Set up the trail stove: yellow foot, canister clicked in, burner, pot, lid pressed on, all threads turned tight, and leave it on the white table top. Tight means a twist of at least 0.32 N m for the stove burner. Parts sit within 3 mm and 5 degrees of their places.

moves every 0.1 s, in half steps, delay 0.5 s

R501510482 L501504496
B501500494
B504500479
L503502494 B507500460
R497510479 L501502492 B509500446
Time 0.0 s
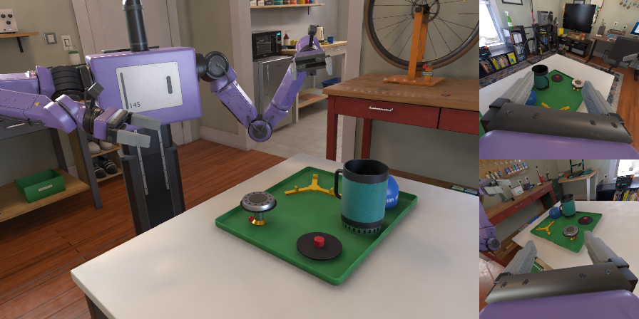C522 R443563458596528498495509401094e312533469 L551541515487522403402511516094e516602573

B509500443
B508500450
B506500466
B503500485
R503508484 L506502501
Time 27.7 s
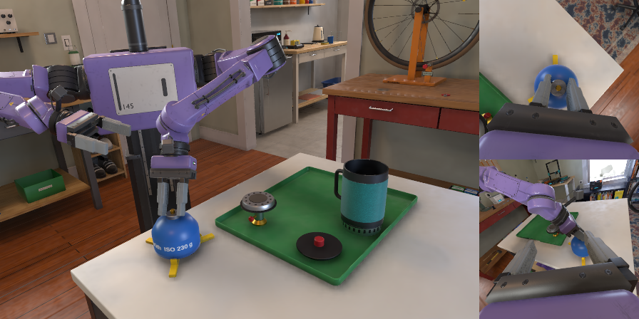C522 R423563449594528478475509404094e297533487 L455601420492585449401500516032e518528497

L505540495
hold
L505542495
hold
hold
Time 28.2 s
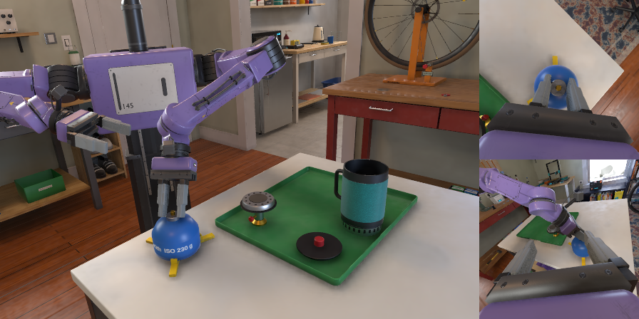C522 R423563450594527478475509404094e297533487 L455601420492584447401500516032e519529497

R503526470502500502460 L503528496
R508544465501502506460 L502514498
R518574462502506514460 L500510498
R521596461502510523486e572366455 L500508498506500499528
R515614456503514531500
R512624451506518535500 L503504496
R516626454506518537500 L504490499
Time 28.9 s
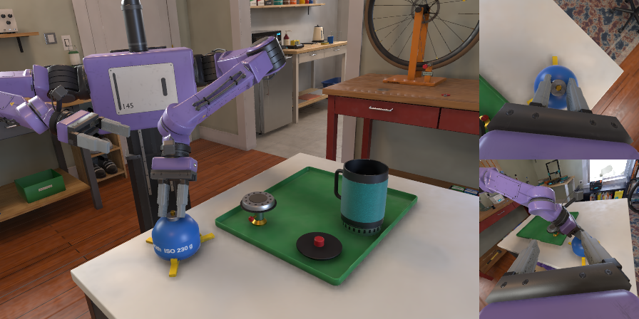C522 R424565449593529478474509404054e298532485 L455601420492584447401500515032e519529497

R517628456506518537500 L510478504500498500534
R518624462508516536500e680432467 L532468515504494501500
R517616468509516534500e677450483 L555466525508488503500
R513592480506510523500e635470494 L566474529513478506500
R510566487504506513500e579488499 L565486527519470507500
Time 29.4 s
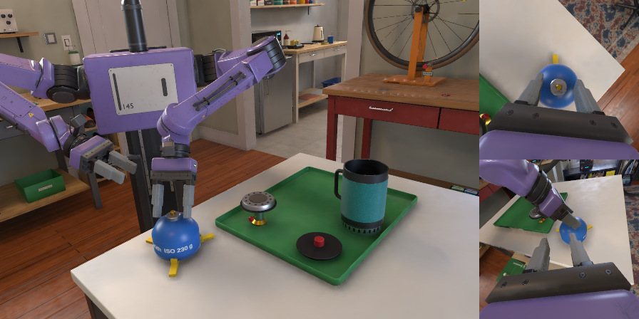C522 R428586442584546471465506407040e317513472 L455602420492586449401500515060e518528497

R505536493 L559496524523466508500
L553500523523464508500
R500508498500500500500 L555502523523462508500
L559502526521462508500
L559504526521462508500
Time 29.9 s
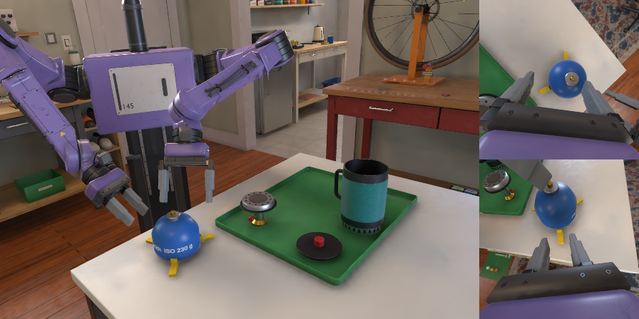C522 R432612435567566466454501411040e357505461 L466594427495589454400496503094e526524504

L557506524521462508500
L555508523521462506500
L555508523521462506500
L555508523521462506500
L557508524521462506500
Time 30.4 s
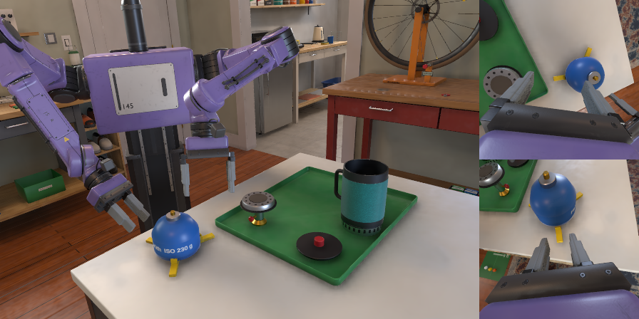C522 R431614435566567466453501411040e358506461 L479594433500595469404491473094e530523509

L557510524519462505500
L555512525519462505500
L553516523519462505500
L551520523519466505500
L544528517514474502500
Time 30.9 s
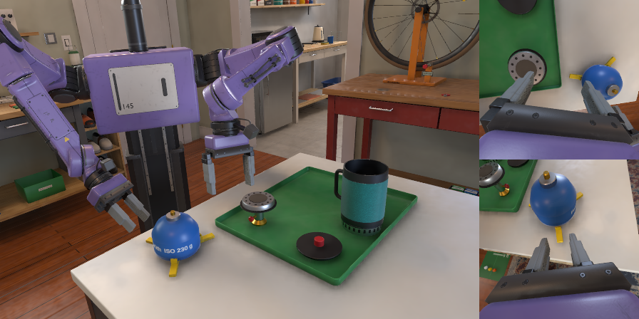C522 R431614435566567466454501411040e358506461 L491595440502599485417493445094e533523512

L535530512508486501500
L520524503504494501500
hold
hold
hold
